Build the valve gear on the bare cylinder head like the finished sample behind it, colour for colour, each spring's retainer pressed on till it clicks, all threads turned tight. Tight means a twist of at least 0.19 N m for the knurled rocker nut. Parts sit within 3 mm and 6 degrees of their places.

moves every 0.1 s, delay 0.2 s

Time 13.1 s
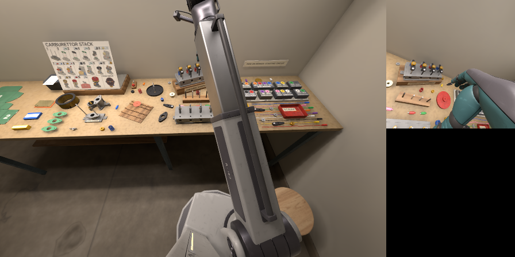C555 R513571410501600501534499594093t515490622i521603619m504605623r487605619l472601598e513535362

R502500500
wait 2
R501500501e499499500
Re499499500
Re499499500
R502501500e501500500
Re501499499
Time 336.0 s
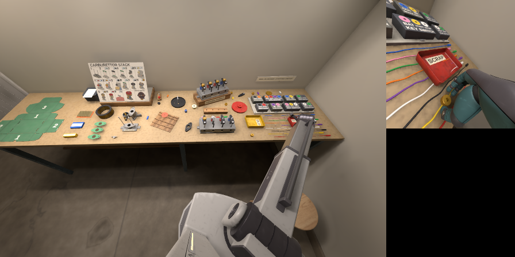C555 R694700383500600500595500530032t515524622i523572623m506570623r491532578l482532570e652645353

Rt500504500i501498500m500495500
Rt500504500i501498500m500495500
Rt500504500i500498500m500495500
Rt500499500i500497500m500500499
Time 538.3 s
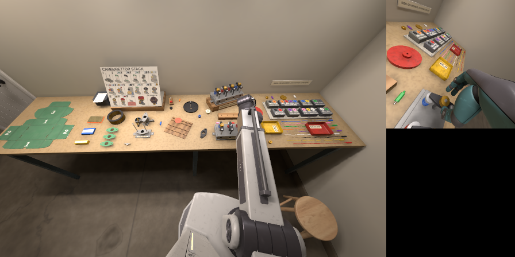C555 R600671387501600501600499495034t515523622i524572623m506572623r491531577l482532568e568621360

R501495501l500500501
R501491501
R501490500
R501491500
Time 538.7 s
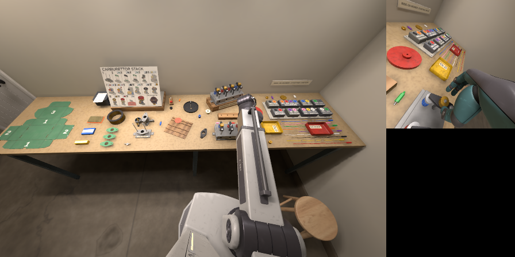C555 R600670387501600501600499495034t515523622i524572623m506572623r491531578l482532570e568621360

R501494500
hold
hold
hold
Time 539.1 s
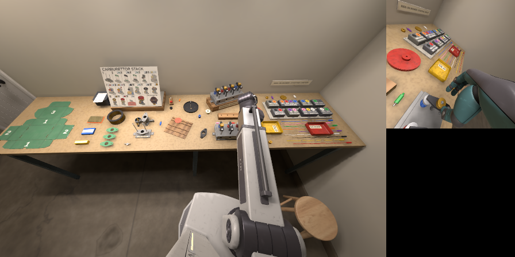C555 R600667387501600501600499495034t515523622i524572623m506572623r491531578l482532570e568617360

B503499500
B512498500
B524496500
R502502504 B536493500
B545491500
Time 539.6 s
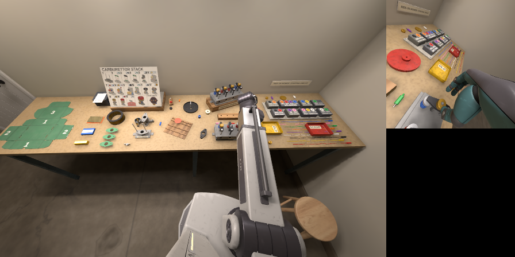C554 R601666388501600501600499495034t515523622i524572623m506572623r491531578l482532570e569618361

B552490500
B556489500
B558488500
B555489500
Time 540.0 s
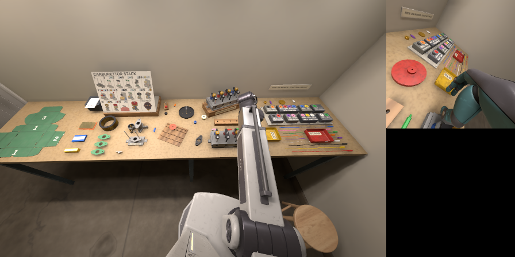C554 R602667390501600501600499495034t515523622i524572623m506572623r491531578l482532570e570618362

B551490500
B544492500
B534494500
B522496500
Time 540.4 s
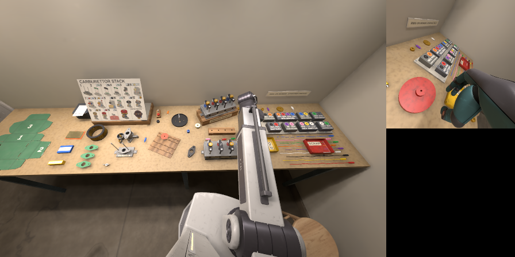C555 R603666389501600501600499495034t515523622i524572623m506572623r491531578l482532570e570617361

B510498500
hold
hold
hold
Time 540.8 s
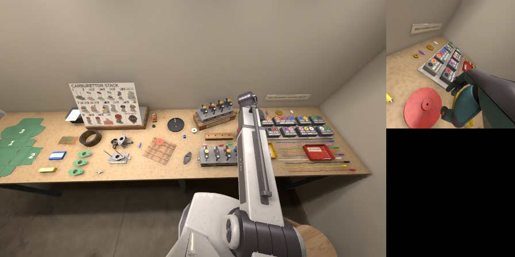C555 R602669382501600501600499496034t515523622i524572623m506572623r491531578l482532570e569619354

hold
R511501511500496500500t500498500i499502500m500502500
R522501522500491500500t500496500i499505500m500505500
R531501531500486500500m500504500
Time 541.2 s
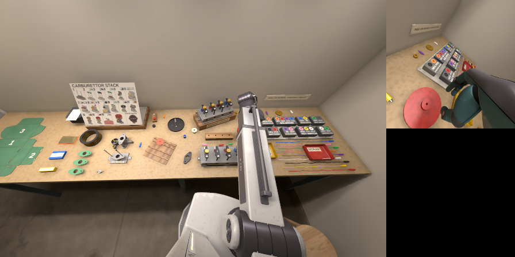C555 R598665380501600501600499495034t515523622i524572623m506572623r491531578l482532570e566616353

R536501536500482501500
R538501539500481501500
R539500540501481500500
R539501540501480500500
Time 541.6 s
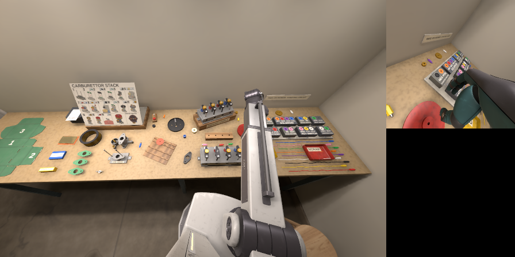C555 R608665390501600500599499511041t515520622i523576623m506576623r491531578l482532570e577616360

R539504539501480500500
R539509539501481500500
R538514538501481500500
R534523534501480500500
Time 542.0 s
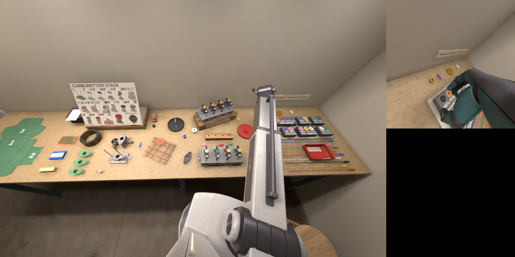C555 R627666409500600500590500543042t515519622i523577623m506576623r491531578l482532570e595617371

R530533530501480500500
R522541522501481500500
R514545514501483500500
R507539506501488500500
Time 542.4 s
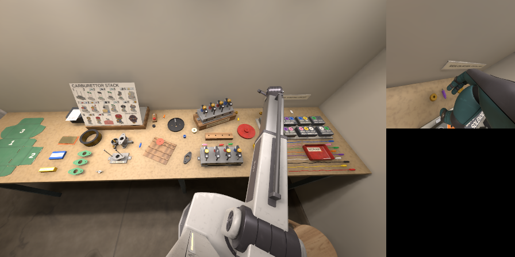C555 R642676424500600499574501567042t515519622i523577623m506576623r491531578l482532570e613625381

R503529501501494500500
R501516499
hold
R500500500
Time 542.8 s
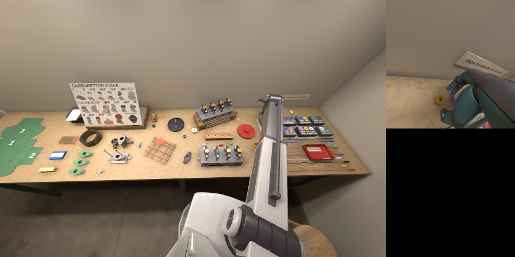C555 R645693428500600499560501580042t515519622i523577623m506576623r491531578l482532570e620640382

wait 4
R500501501i500499500
R499503502t501507499i500496499m500497499r500500499l501500500
R498503503t500501500i500498500m500499500r500500499l500500501
R498504504t500504500i500498500m500498500
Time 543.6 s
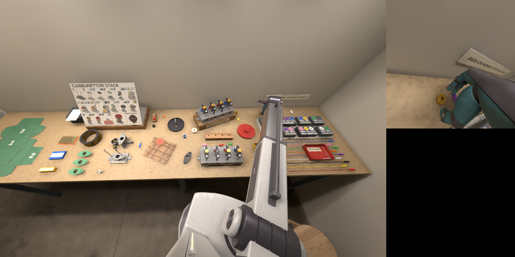C555 R645694428500600500560500580042t515519622i523577623m506576623r491531578l482532570e620641382

R499505503t501512498i500494500m500494499r500499496l501500498
R500505501t500500501i501500500m500500501r499500500l501500500
R500505501t500495501m500501501r500500501
R500505501i500503500
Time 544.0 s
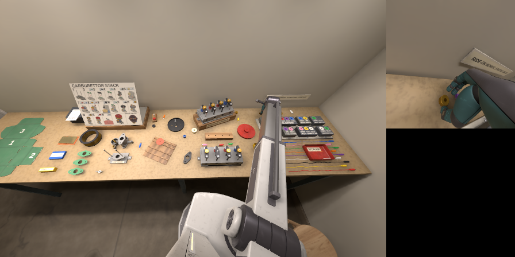C555 R645696430500600500560500580032t515526621i523572623m506573622r491531577l482532570e620643383

R500505501l500501501
R500505501
R500504500
R500503500
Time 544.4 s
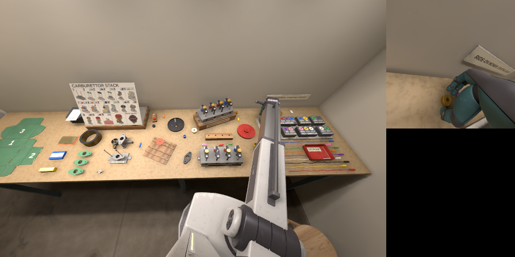C555 R644698430500600500560500580037t515522622i524574623m506574623r491531578l482532570e619645384

R500503500
R500503500
R500500500
hold
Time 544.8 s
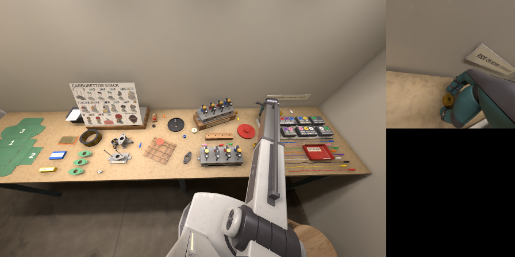C555 R644700430500600500560500580038t515521622i524574623m506574623r491531578l482532570e619646384

hold
R501500500
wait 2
Rt500501500m500499500
R500499500t500505500i500497500m500495500
Rt500506500i500496500m500494500
R501499500500499500500t500505500i500496500m500494500
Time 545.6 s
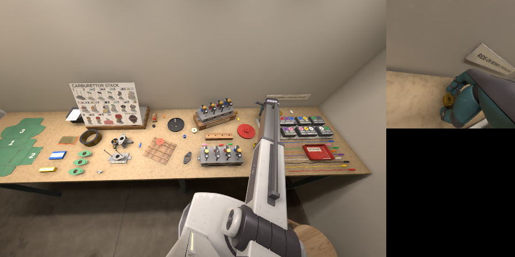C555 R644700430500600500560500580037t515521622i524574623m506573623r491531578l482532570e619646384

R501500500t500504500i500496500m500494500
R501500500500500500500t500504500i500496500m500494500
R500500500t500504500i500496500m500494500
Rt500505500i500496500m500496500
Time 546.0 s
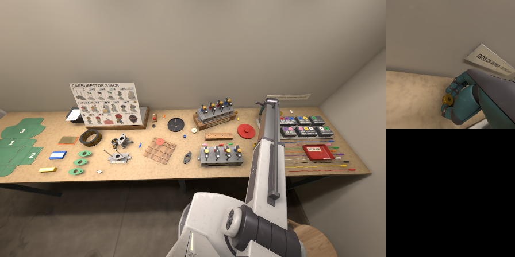C555 R644700430500600500560500580025t515527622i523569623m506566623r491531578l482532570e620646384

Rt500499500i500496500m500500499
Ri500496500m500500499
Ri500495499
Rt500502499i500499500
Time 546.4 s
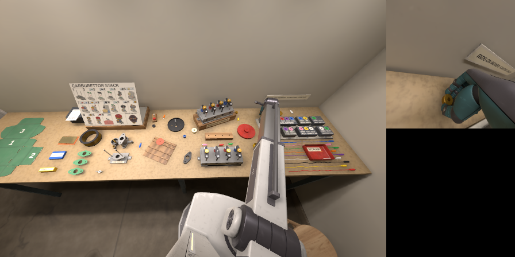C555 R644700430500600500560500580020t515528623i524564623m506564623r491531578l482532570e619646384

Rt500509498i500499500m500496499r500500498l501500499
Rt501511498i499498500r500499496l501499496
R501500500500499500500i499497499m500496498r500499496l502499496
Rt501509497i499495499m500495498r500499496l502499496
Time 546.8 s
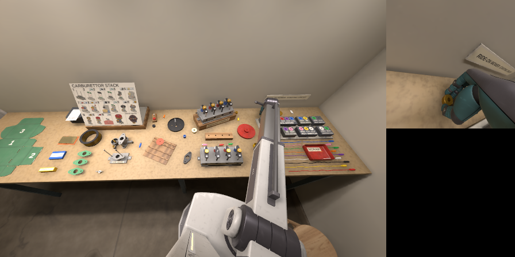C555 R644700430500600500560500580019t515529622i524563623m506563623r492531578l482532570e619646384

Rt501511497i499494499m500494498r500499496l502500496
R500500500500501500500r500499496l501499496
Rr500499496l501499496
Rt501512496r500499496l500499496
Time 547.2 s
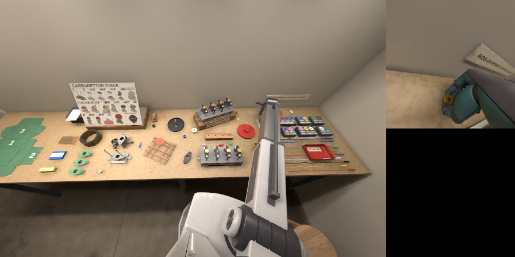C555 R644700430500600500559500581018t516530622i523562623m506563623r492530573l484531564e620646384

Rm500494498r500499496
R501499500r500499496l500500498
R501493500t501513496i499494499m499493497r500499496l500501498
R500484500500498500500r500500496
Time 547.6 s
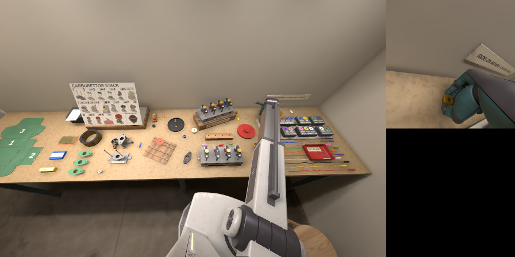C555 R644700430500600500560500580017t516530622i523562623m506563623r492529569l483530559e619646384

R499473499500489500500
R497463497501479500500t501514495r500500497
R491457493501472501500i499493498r500501497
R484454488500467501500t501515494m500493497l501500500
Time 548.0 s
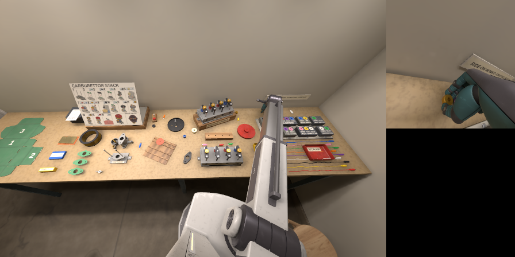C555 R644691430500600500550500587017t516530622i523562623m505562623r492528565l483531557e621640383

R476457483500465500500t501515495
R469464478500465501500
R462473475500465501500
R459482474500466501500
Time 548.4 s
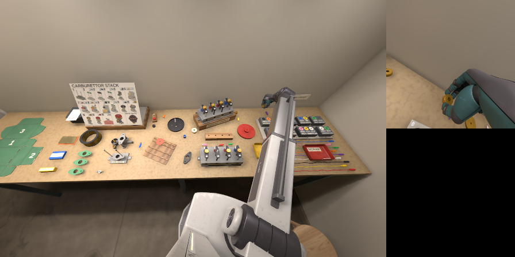C555 R635673424501600500503500600017t516531622i523562623m506562623r492529564l483531556e625624376

R455490474500466501500
R453495475500465501500
R452498476500465502500
R452499478499465502500
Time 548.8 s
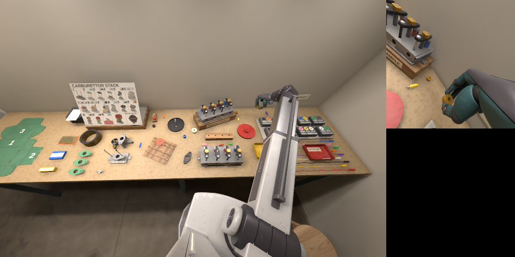C555 R619666414502600500460500591017t516530622i523562623m506562623r492529564l483531556e621616368

R450499480499465501500
R449499482499466501500
R450500483499466501500
R449500484499465501500
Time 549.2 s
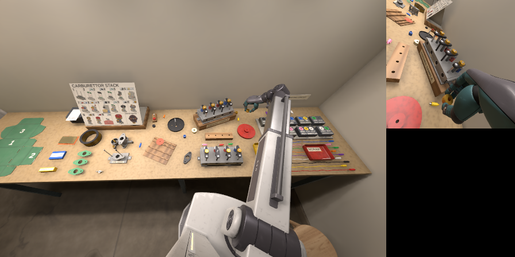C555 R597665404501600501419500558017t516530622i523562623m506562623r492529564l483531556e611615369

R449500487499466501500
R448500489499465501500
R449500491499466500500t500514495m500492497
R451500492499468500500
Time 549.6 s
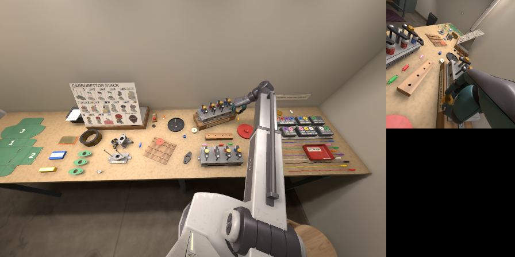C555 R575665398500600501401500510017t516530622i523562623m506562623r492529564l483531556e594615375

R461500494499475501500
R471500496499483501500
R485500498499491501500
R496500500
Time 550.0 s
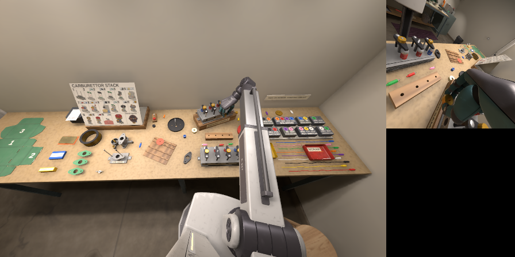C555 R553665394500600501407500462017t515530622i523562623m506563623r492529564l483531556e575615383

R500500500500500500500
R501500500
hold
B493499500
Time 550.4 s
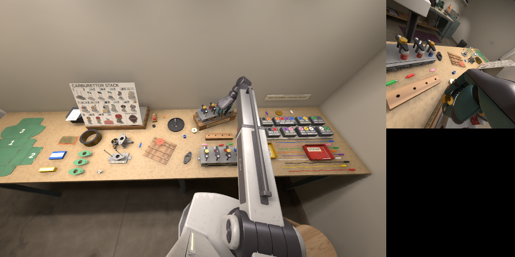C555 R550665394500600500409500458017t515530622i523562623m506563623r492529564l483531556e570615385

B482498500
B470496500
B459494499
B449493499
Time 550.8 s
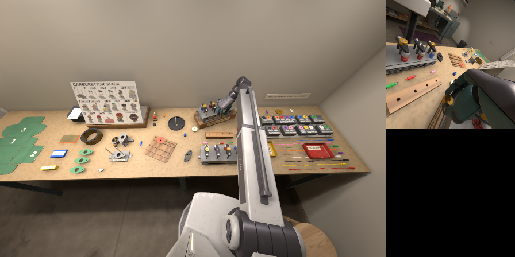C555 R552667395500600500410500457017t515530622i523562623m506563623r492529564l483531556e571617385

B443493500
B439492500
B438492499
B440492499
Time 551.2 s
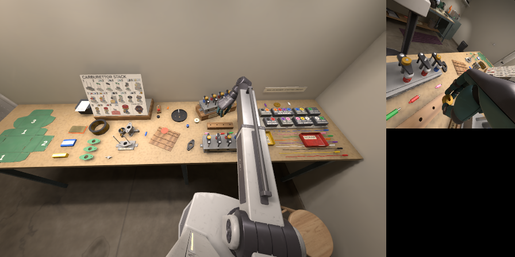C555 R552665400500600500410500456017t515530622i523562623m506563623r492529564l483531556e572616394

B443493500
B450494500
B460495500
B471496500
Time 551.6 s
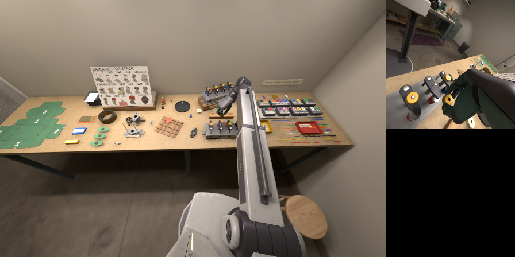C555 R552668396500600500410500457017t515530622i523562623m506563623r492529564l483531556e572619389

B484498500
hold
hold
hold
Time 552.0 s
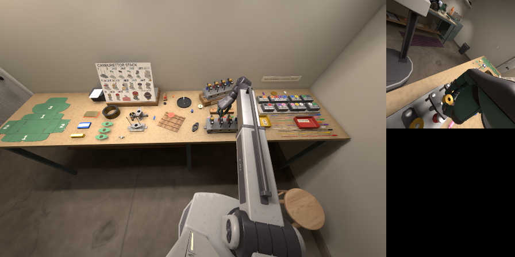C555 R553669395500600500409500458017t515530622i523562623m506563623r492529564l483531556e572620387

hold
R501505497
R501511497
R501509498
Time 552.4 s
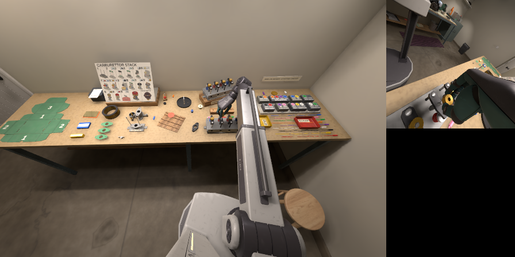C555 R547668396500600500409500458017t515530622i523562623m506563623r492529564l483531556e567618386

hold
hold
hold
hold
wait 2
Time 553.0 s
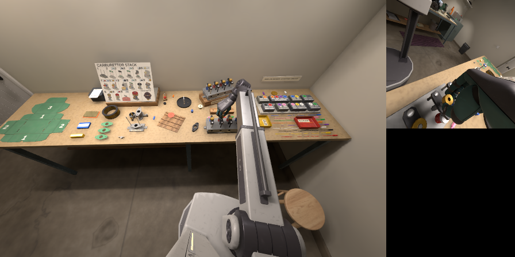C555 R547671395500600500409500458017t515530622i523562623m506563623r492529564l483531556e567621386

R501500501
R501503502
R501504502
R502504501
R502503500
R501502500
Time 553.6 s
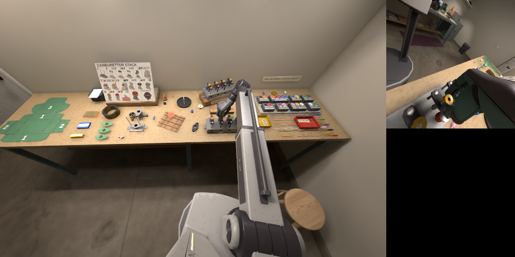C555 R547673396500600500410500457017t515530622i523562623m506563623r492529564l483531556e567622386

R501502500
R501503500
R501503500t501513496i499492498m500491496
R501503500
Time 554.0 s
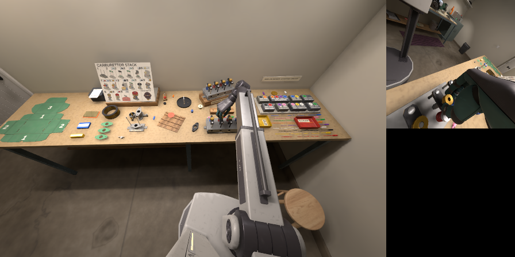C555 R547674396500600500409500457017t515530622i523562623m506563623r492529564l483531556e567623386

R501503500
R501503500
R501503500
hold
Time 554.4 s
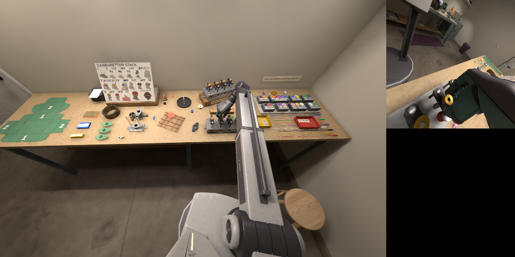C555 R547676396500600500409500457017t515530622i524562622m506562622r492529564l483531556e567625386

R501500500
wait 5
R502500501
R502499501t502518494i498491498m500490496
R502499501500504500500i498490498
R502499501500523500500
R502500500500544500500
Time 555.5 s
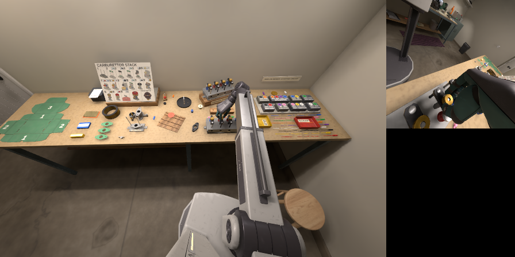C555 R547676396500600500410500457017t515530622i524562623m506562622r492529564l483531556e567625387

R502500500500553500500
R502499501500556500500
R502500501500555500500
R502500500500556500500
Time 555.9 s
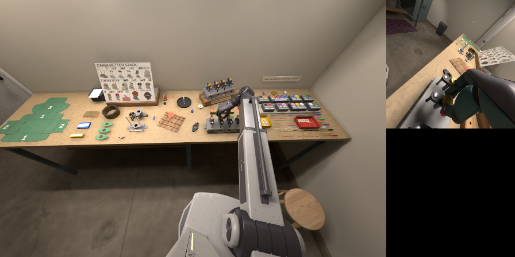C555 R547676396501600500401501511016t515531622i523562623m506563623r492529564l483531556e570625372

R502500500501556499500
R502500500501555499500
R502500500500555499500
R502501500500553499500
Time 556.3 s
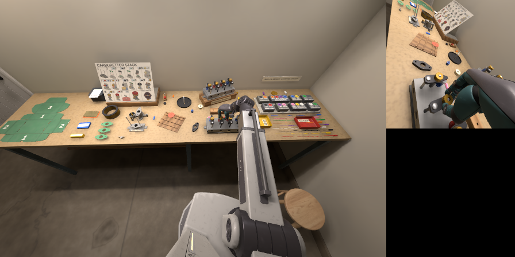C555 R547676396500600499433501574016t515531622i524562623m506562623r492529564l483531556e562625352

R502501499501553499500
R502501499500553499500
R502501500500554499500
R502501499500554498500
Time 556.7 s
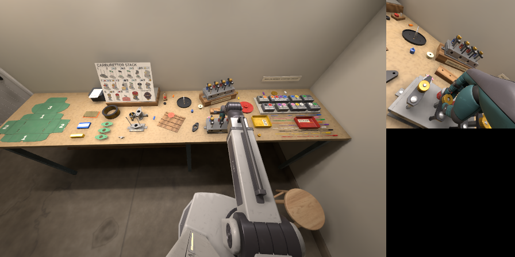C555 R547676396499600499518501598016t516531622i524562623m506562623r492529564l483531556e546624344

R502500499499556498500
R502500500499555499500
R502500500499555499500
R501500500499554499500
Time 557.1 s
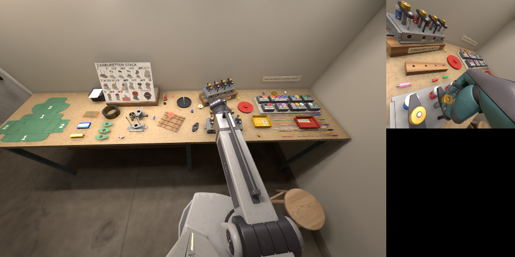C555 R547676396499600500578501562016t516530622i524562623m506562622r492529564l483531556e530625353

R501500500498555499500
R501500500498553500500t501520493
R501500500499535500500
R501500500499514500500
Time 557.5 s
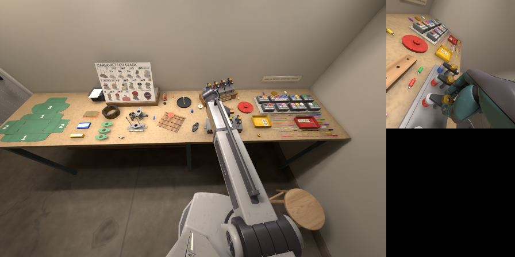C555 R548676396500600501596500472016t516529622i523561622m506561622r492529564l483531556e524625375

hold
hold
R501499500t502512497i499495499m500495498r500500499
R500499500t500502500i500499500m500499500r500500499
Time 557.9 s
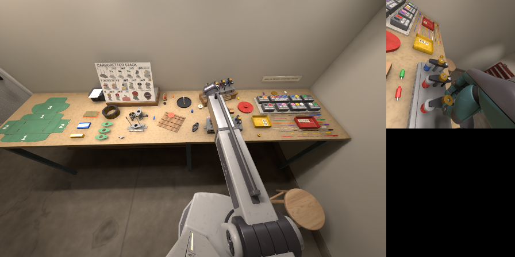C555 R548676396500600500582500443016t515529622i523561622m506561622r492529564l483531556e525625384

R500498500t500499500i500501500m500501500r499500500l499500500
R500498500500496500500r499500500l499500500
R500499499500478500500t500499499i499500500m500500499r500500499l501500500
R501500499500459501500i500501500m500501499r501500500l501500500
R501500500501451501500t500496500i500503500m500504500
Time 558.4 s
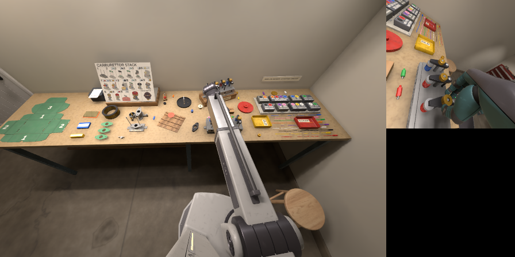C555 R547675396500600500587500450020t515528623i524563623m506563623r492529564l482531556e525625383

R501499501501448500500i500506499m500506500r499501505l500499505
R501499500501448500500t500498500i500506499r499500506l500500509
R501500500501448501500t500501500i500503500r499500504l500500507
R501500500501449501500r499502508l499502506
